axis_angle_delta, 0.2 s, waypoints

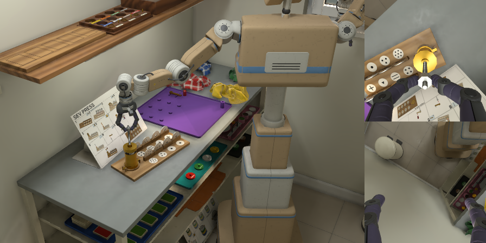R 360 -388 417, 0 0 -100, 0 100 0, 126, tips 0 -74 146, 0 74 147. L -250 724 238, 0 0 -100, -44 90 0, 15, tips 0 16 145, 0 -16 146. Base. Camera -1859 436 1285, 85 2 -53, 2 -100 0

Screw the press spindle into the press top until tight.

right position: 0.0 0.0 0.0; index: 0.0 0.0 0.0
left position: 0.0 -0.1 0.1; rotation: 0.41 0.00 0.91 0.2; gripper: 1.2; thumb: 0.0 0.1 0.0; index: 0.0 -0.1 0.0
base: 0.0 0.0 0.0
